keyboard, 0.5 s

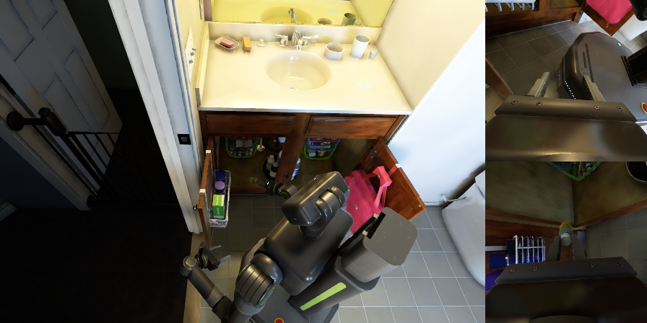R 141 1231 748, -64 53 56, 65 76 2, 21. L -45 1313 391, 71 54 44, 65 -29 -70, 65. Camera 1664, 3 81 59, 100 -4 0

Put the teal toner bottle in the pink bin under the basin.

R> f35 x6 L> f35
